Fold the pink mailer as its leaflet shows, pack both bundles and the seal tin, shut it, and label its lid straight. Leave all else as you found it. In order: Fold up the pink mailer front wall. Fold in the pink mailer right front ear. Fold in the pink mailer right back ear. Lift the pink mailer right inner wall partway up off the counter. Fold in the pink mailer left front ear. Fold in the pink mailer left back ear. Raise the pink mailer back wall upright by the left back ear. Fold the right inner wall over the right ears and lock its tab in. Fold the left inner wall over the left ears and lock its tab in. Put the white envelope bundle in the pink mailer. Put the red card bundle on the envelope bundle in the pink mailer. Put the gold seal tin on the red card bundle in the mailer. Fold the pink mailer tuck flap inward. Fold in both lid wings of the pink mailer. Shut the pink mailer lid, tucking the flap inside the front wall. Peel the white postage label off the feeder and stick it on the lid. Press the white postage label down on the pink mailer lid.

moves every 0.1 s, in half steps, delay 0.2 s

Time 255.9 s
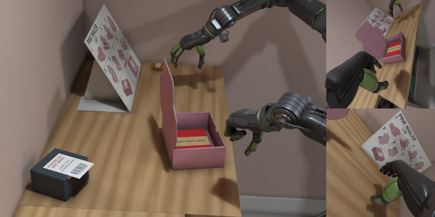C529 R530687675490598516401492491076t515501624i521592625m504592625r487593621l473591609e620629715 L556676523487598517559521422026t515482625i515425625m506457574r490460566l479461559e639650458

R501514585505502496500
R502514587503502497500
R502514587504502499500
R502512587506502498500
R501512585505500496500
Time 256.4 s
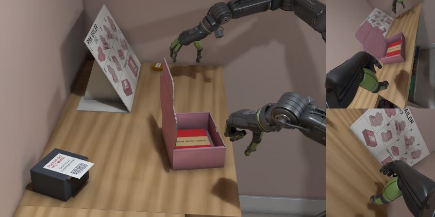C529 R530692699494598520400495492076t515501624i521592625m504592625r487593621l473591609e628635719 L556677523487598517559521422026t515482625i515425625m506457574r490460566l479461559e639650458

R501514585503500497500
R502514581504502499500
R503508551504502499500
R501500518
hold
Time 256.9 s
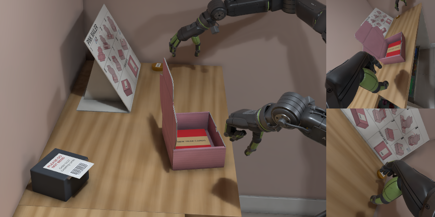C529 R530696723496597523400498493076t515501624i521592625m504592625r487593621l473591609e631637720 L556676523487598517559521422026t515482625i515425625m506457574r490460566l479461559e639650458

hold
hold
hold
R503496497
R503496495
hold
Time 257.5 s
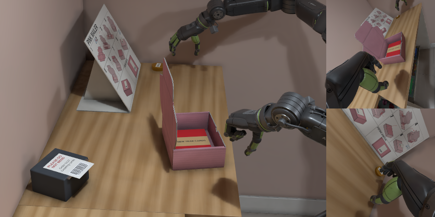C529 R530697726497597524400498494076t515501624i521592625m504592625r487593621l473591609e631638720 L556676523487598517559521422026t515482625i515425625m506457574r490460566l479461559e639650458

hold
hold
B503499502
B514496510
B527492519
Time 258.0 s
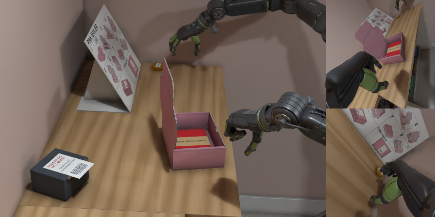C529 R530696725497597524400498494076t515501624i521592625m504592625r487593621l473591609e631638720 L556676523487598517559521422026t515482625i515425625m506457574r490460566l479461559e639650458

B535490525
B533491523
B522494514
hold
hold
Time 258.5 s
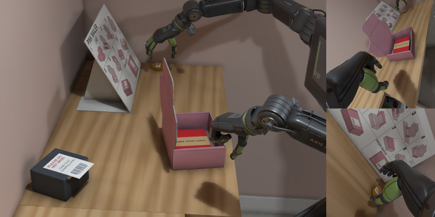C529 R504698718496597524401499486076t515501624i521592625m504592625r487593621l473591609e608637720 L545677519487598516564520426026t515482625i515425625m506457574r490460566l479461559e634650460

hold
hold
hold
hold
hold
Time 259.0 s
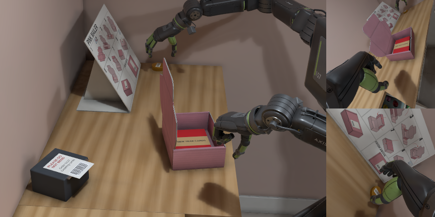C529 R506696718495597524401498486076t515501624i521592625m504592625r487593621l473591609e606638720 L547676518486598516564521426026t515482625i515425625m506457574r490460566l479461559e633650460

hold
hold
hold
R498510519
R496522538
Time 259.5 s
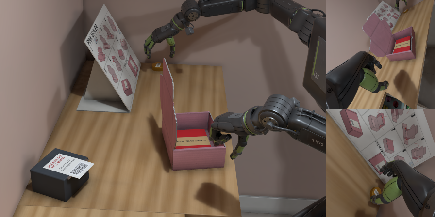C529 R505696718495597524401498486076t515501624i521592625m504592625r487593621l473591609e606638720 L546676518486598516564521426026t515482625i515425625m506457574r490460566l479461559e633650460

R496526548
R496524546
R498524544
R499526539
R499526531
